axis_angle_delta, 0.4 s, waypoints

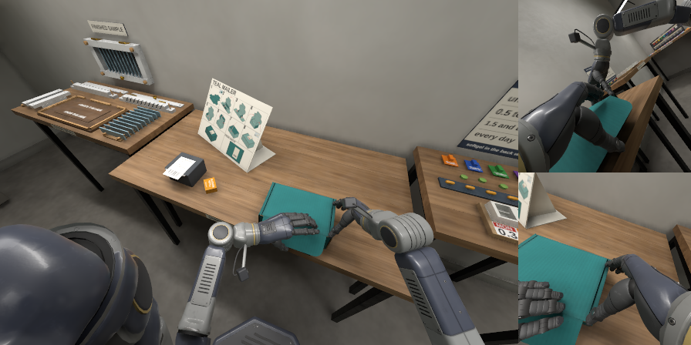R 490 -89 87, 1 41 -91, 100 -5 -1, 96, tips 17 -14 123, 22 107 124, 4 106 125, -13 107 122, -28 105 102. L 395 1 68, 36 -63 -68, -35 59 -73, 96, tips 20 14 122, 21 -105 124, 4 -106 125, -12 -107 121, -28 -105 102. Base. Head 20 46. Camera 104 27 629, 66 24 -72, 34 -94 0

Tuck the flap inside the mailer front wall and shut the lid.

right position: 0.0 0.0 -1.3; rotation: -0.84 0.45 -0.30 0.9; gripper: 9.1; thumb: -0.9 0.6 0.1; index: -0.4 -0.4 0.1; middle: 0.0 0.0 0.0; ring: 0.0 0.0 0.0; little: 0.0 0.0 0.0
left position: 1.7 0.1 3.9; rotation: 0.16 -0.87 -0.47 0.3; gripper: 9.0; thumb: -0.8 -0.7 0.1; index: 0.0 0.0 -0.1; middle: 0.0 0.0 0.0; ring: 0.0 0.0 0.0; little: 0.0 0.0 0.0
base: 0.0 0.0 0.0
head: -0.1 0.0
